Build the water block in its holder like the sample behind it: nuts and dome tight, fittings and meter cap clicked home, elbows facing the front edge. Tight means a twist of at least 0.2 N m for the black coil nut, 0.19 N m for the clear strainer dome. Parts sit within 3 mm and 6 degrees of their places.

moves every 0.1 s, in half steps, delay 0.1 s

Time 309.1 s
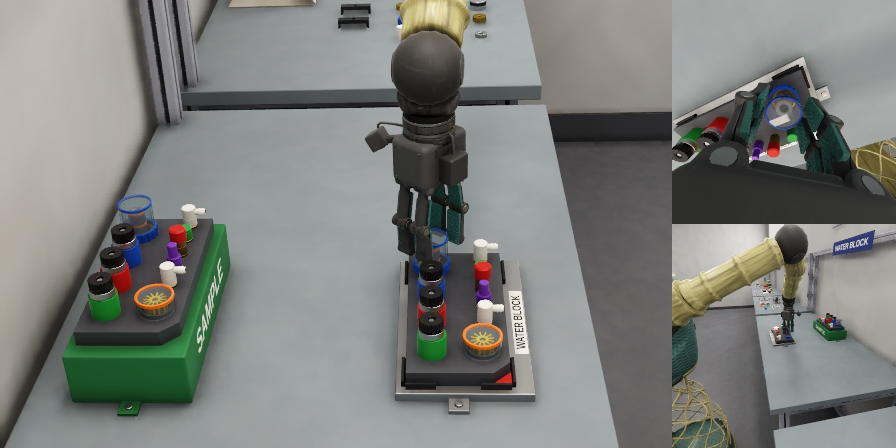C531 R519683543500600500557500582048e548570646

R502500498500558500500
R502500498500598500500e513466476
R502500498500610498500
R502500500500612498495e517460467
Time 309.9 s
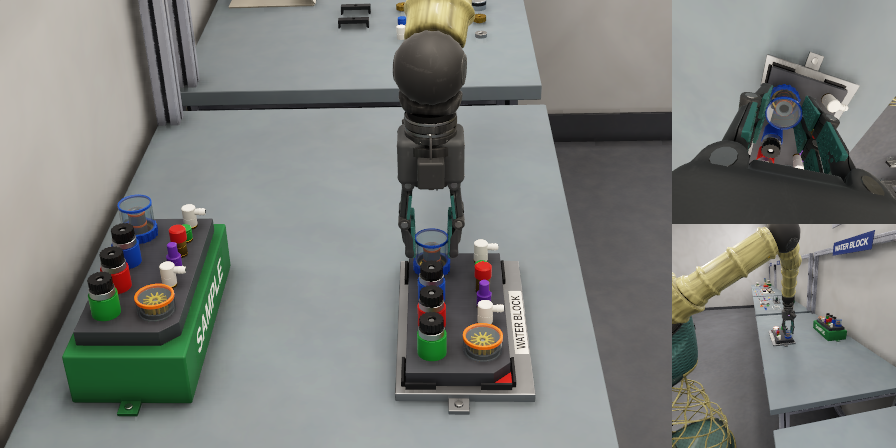C531 R519683543499600499596501472041e556554633

R500500500501610496500
R500500500500610498500e529460449
R500500500500610498500
R500500500500610498500e532464441
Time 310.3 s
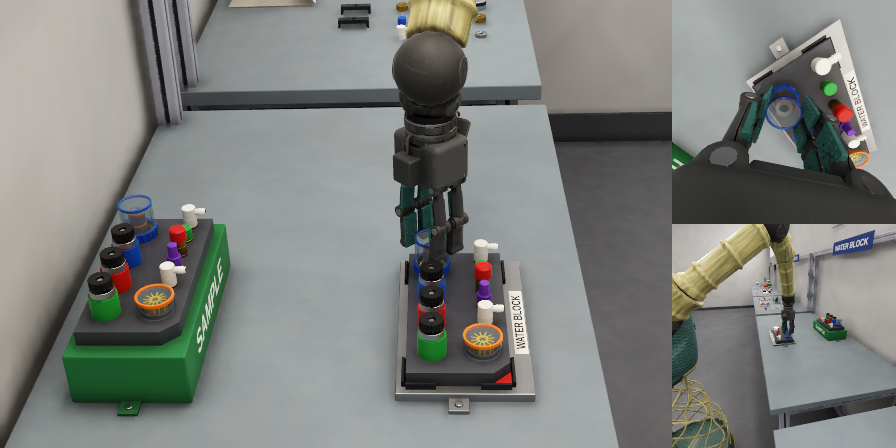C531 R519683543499600500544500410041e562545621

R500500500500610498500
R500502500500610498500e535468436
R500502502502610498500
R500502502502610500500e540474431
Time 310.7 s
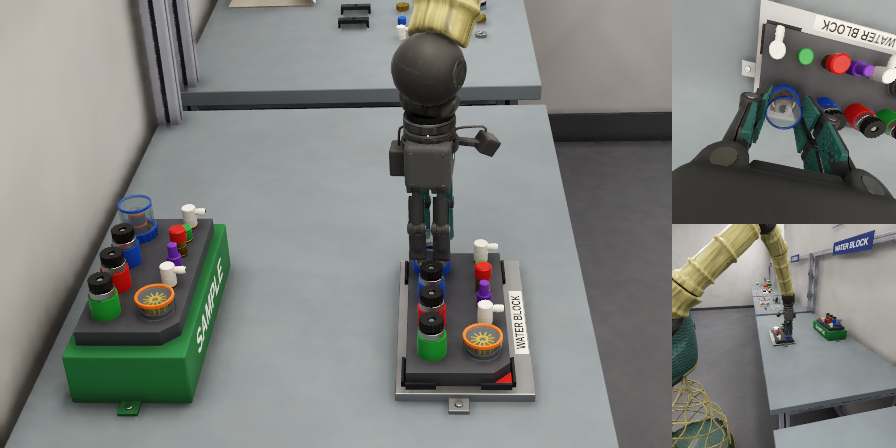C531 R519683543500600499463499407041e570538607

R500502502502610500500
R500502502502610498500
R500502502504610499500e542486421
R500502502504610499500
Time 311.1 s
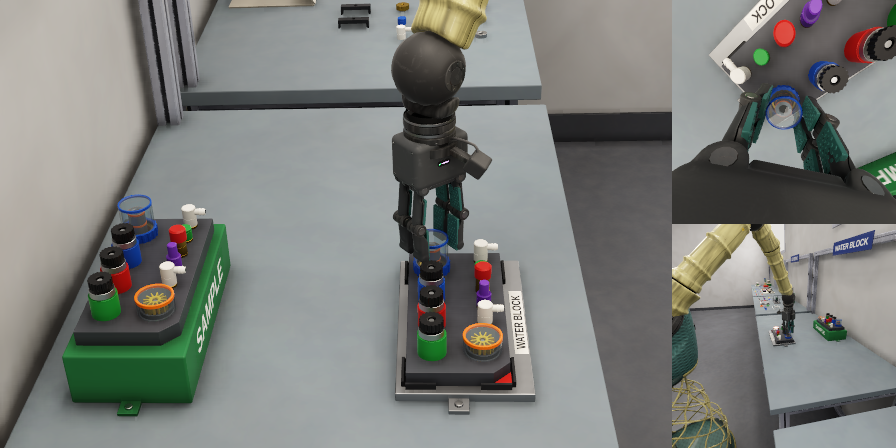C531 R519683543500600498406499465041e579534593

R499502504504610499500
R499502504504608499500e542500423
R499502504502608498500
R499502504502610498500
